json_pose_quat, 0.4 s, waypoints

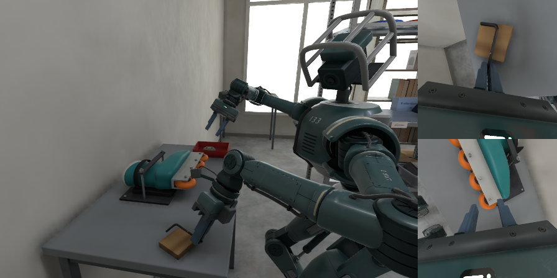R 480 -56 190, 48 33 -82, 88 -23 42, 40. L 442 395 43, 44 22 -87, -41 -81 -42, 4. Base. Camera 330 831 438, 18 -94 -30, -98 -18 -1
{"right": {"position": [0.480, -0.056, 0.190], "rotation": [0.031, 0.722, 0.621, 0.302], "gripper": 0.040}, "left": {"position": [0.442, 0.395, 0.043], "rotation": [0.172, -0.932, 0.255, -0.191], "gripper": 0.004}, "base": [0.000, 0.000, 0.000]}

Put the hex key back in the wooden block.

{"left": {"position": [0.442, 0.395, 0.024], "rotation": [0.220, -0.923, 0.257, -0.182], "gripper": 0.000}}
